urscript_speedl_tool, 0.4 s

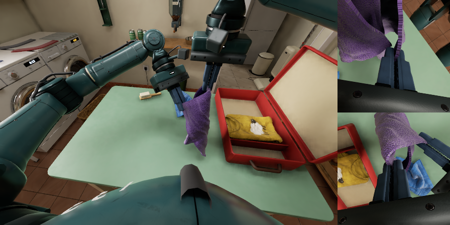R 105 195 290, -1 100 0, -98 -1 18, 2. L 44 280 299, 42 72 -55, -79 0 -61, 3. Base. Head 9 46. Camera 506, 0 72 70, 100 0 0

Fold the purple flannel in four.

speedl(in_tool([0.000, 0.000, 0.000, 0.00, 0.00, 0.31]), a=5) # right
rq_move(253) # right
speedl(in_tool([0.005, 0.011, -0.025, 0.13, -0.05, -0.15]), a=5) # left
rq_move(255) # left
set_base([0.000, 0.000, 0.000])
set_head([0.00, 0.00])
